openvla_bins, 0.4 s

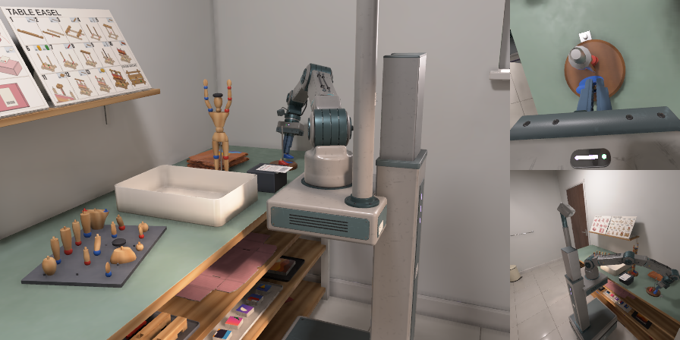R 132 -83 2096, -20 98 -6, -81 -13 58, 5. Base. Camera 564, -3 -96 -27

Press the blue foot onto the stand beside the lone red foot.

125 130 128 128 128 128 0 128 128 128
